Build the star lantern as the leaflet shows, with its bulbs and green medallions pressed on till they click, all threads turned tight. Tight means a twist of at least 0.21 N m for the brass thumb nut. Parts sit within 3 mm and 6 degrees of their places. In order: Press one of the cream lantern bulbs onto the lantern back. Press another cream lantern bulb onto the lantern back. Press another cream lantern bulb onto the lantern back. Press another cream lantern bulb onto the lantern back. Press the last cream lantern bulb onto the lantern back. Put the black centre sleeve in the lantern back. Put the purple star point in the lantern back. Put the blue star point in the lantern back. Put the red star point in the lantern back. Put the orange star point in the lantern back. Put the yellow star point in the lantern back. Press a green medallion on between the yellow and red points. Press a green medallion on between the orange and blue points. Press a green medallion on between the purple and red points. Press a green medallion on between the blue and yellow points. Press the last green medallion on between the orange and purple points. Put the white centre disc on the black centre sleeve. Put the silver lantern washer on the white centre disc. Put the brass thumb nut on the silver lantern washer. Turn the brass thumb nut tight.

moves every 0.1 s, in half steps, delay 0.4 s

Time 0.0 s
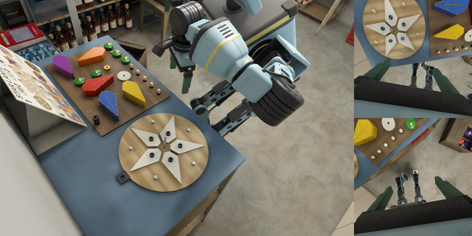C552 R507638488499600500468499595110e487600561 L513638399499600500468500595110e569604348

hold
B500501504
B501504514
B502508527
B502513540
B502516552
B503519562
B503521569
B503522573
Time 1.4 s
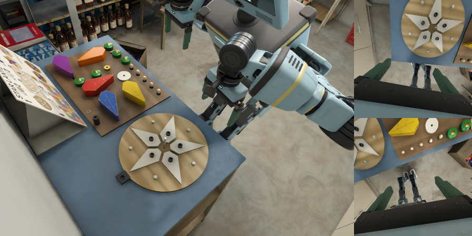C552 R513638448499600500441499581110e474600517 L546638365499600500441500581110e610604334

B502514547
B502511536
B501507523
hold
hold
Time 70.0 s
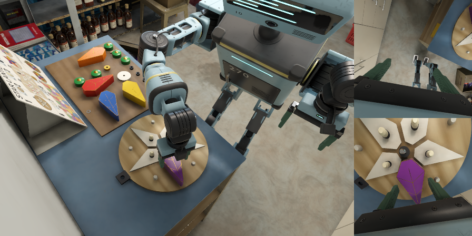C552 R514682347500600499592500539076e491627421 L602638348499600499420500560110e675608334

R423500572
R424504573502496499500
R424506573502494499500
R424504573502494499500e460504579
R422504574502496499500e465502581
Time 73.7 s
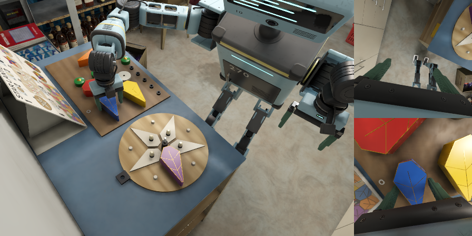C552 R451690408500600499585500552069e462632485 L602638348499600499420500560110e675607334

R500492500500500500490
R500476500
R511466495500490500500
R530466488500472500500
R550474479502448499500
R565480474502428499500e500484476
R574484470500416500500
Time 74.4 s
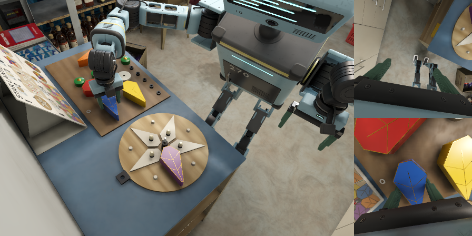C552 R451688408500600499585500552058e462632485 L602638348499600499420500560110e675607334

R576486469500410500500
R579488470500408500500
R579488470500410500500
R579488470499410498500e505490458
R578488468499410498500e509488454
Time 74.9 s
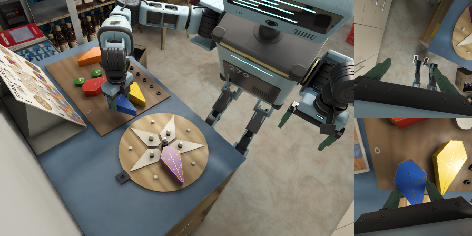C552 R465681403500600500548500588058e463629480 L602639348499600499420500560110e675607334

R578486468500408500500e511486448
R579486470500408500500
R579486470499410498500
R579488470499412498500
R570494471500420500500
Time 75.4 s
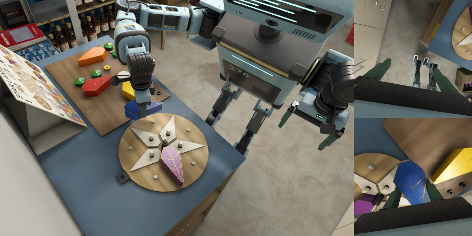C552 R486678395500600500466500594058e464627469 L602638348499600499420500560110e675607334

R560502476500438500500e515498453
R539512484499460498500e512500470
R517518494
R504520498
R498514501
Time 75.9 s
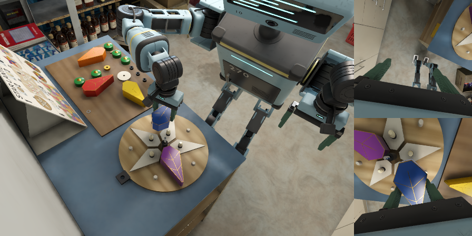C552 R506675387500600500408500539058e468626454 L602638348499600499420500560110e675607334

hold
hold
R500500500
hold
hold
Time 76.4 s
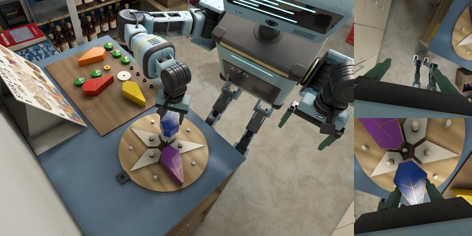C552 R511679385501600499402501522058e469627450 L602638348499600499420500560110e675607334

R498508501501498502500
R499520503502496504500
R498530501
R498534496
R498530496
R498522496
R498512496
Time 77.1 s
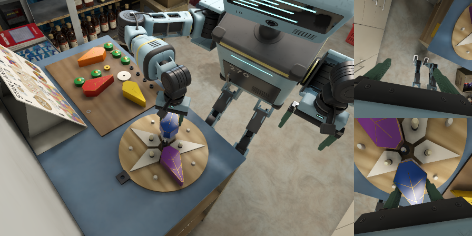C552 R511682386499600500402499521058e469628450 L602638348499600499420500560110e675607334

R499504498
hold
hold
R500500500
R501500502501502497500
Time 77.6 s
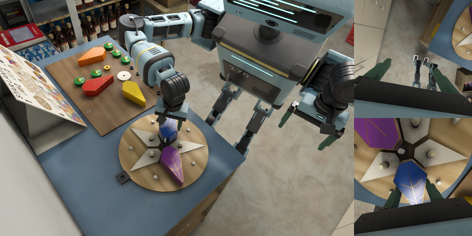C552 R511688385499600500402499521058e469631449 L602638348499600499420500560110e675607334

R501504502
R500508500
R500510500
R500510500
R500508500
R500504500
hold
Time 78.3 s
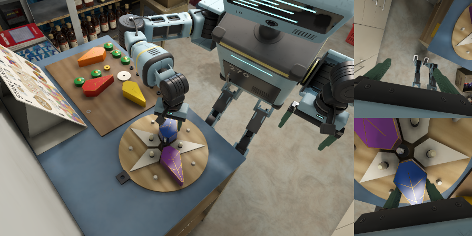C552 R511689385500600500402500521058e469632450 L602638348499600499420500560110e675607334

hold
R500502500500500500518
hold
hold
hold
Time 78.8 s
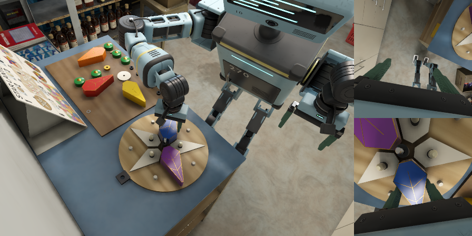C552 R511690385500600500402500521058e469633450 L602638348499600499420500560110e675607334

R500492500
R500476500
R498460501
R496448502500502500500
R484448512500506500500e495470518
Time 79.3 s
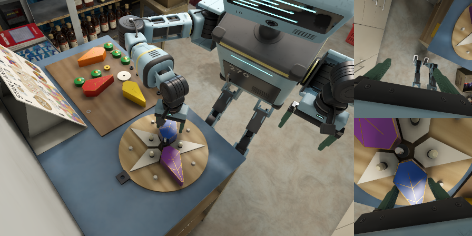C552 R511690385500600500402500521076e469633450 L602638348499600499420500560110e675607334

R463456524500510500500e486474542
R439472540500514500500
R424486549500516500500
R414498556502518499500
R412500557500520500500
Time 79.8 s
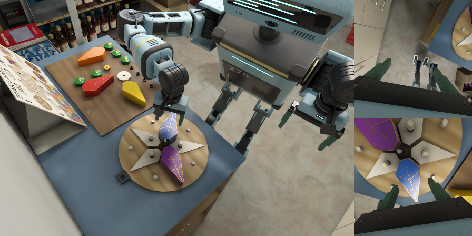C552 R508679387500600500403500524076e469628451 L602639348499600499420500560110e675608334

R412500557500520500500e487506581
R414500556500520500500e492504577
R413498554500520500500e497504570
R412500557501520502500e499506564
R412500557501520502500e502508561
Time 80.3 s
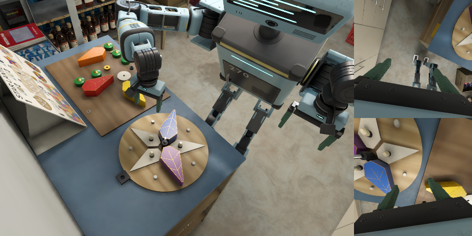C552 R487676400500600500408500540076e464628471 L602638348499600499420500560110e675607334

R412500557500520500500e506508555
R414500556500520500500e508504549
R414500556501520502500
R414500556501520502500
R414500556500520500500
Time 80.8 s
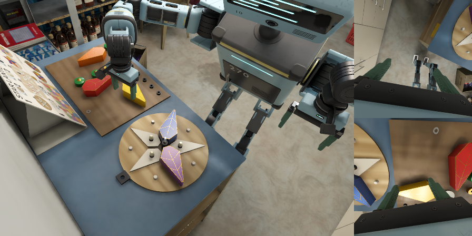C552 R463676415500600500417500556076e463629490 L602639348499600499420500560110e675607334

R424504549500518500500
R443512538501512502500
R465518523501506502500
R485520509
R496518502
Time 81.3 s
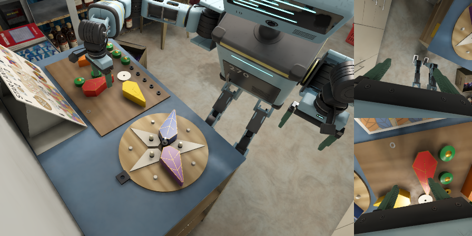C552 R440676429500600500429501571076e465631501 L602638348499600499420500560110e675607334

R500514500
hold
R500502500
hold
hold
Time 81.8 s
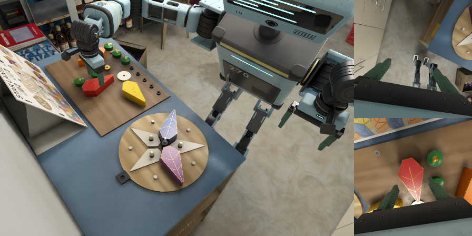C552 R433680434500600500432500573076e465633504 L602638348499600499420500560110e675607334

R499516498
R499534498500502500500
R499542498
R500540500
R500524500
R501510502
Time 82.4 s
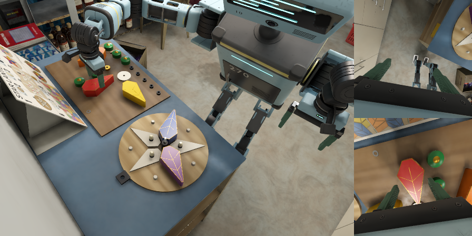C552 R433683433500600500432500573076e465633504 L602638348499600499420500560110e675607334

hold
hold
hold
R500500500500500500460
R500500500500500500460
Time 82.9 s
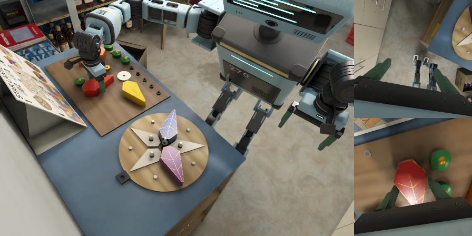C552 R433690433500600500433500574076e465635504 L602638348499600499420500560110e675607334

R500500500500500500460
R500500500500500500490
R500492500500500500490
R500476500500500500490
R501458497500504500500e498484496
R504444494500512500500e497476495
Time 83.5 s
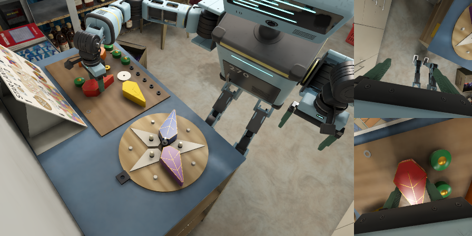C552 R433690433500600500433500574058e465635504 L602638348499600499420500560110e675607334

R513446481500526500500e497480484
R528458460502544499500
R541474441502562499500
R549486426500578500500
R555494419500588500500
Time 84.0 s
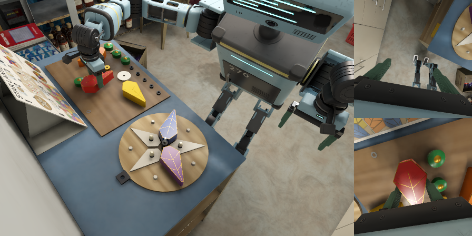C552 R434682433500600500436500577058e465632503 L602638348499600499420500560110e675607334

R557496418500592500500
R557498418500592500500e495490434
R557498418500592500500e499488428
R557496418500592500500e504488428
R557498418498592501500e506490424
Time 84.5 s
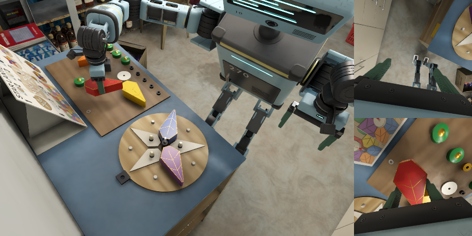C552 R445676417500600500491500600058e463630491 L602638348499600499420500560110e675607334

R557498418499590503500e514488423
R557498418500592500500e516490417
R557496418500592500500e522490419
R557496418500590500500e527488421
R557496418498590501500
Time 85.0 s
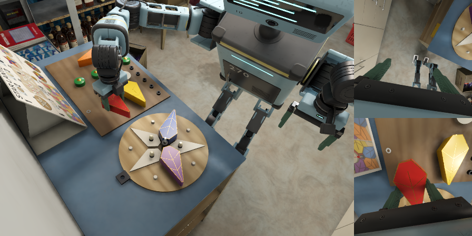C552 R460675395500600500569500573058e464627472 L602638348499600499420500560110e675607334

R557496418499592503500
R557498420501592502500
R556500421500590500500
R550502428498578501500
R543508440498560501500
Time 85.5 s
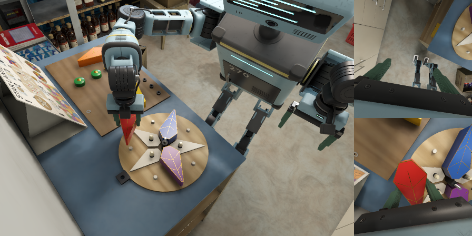C552 R475674373500600500600500497058e470624450 L602638348500600499420500560110e675607334

R530516460500538500500
R513522481500516500500
R502520495
R498512501
R499504503
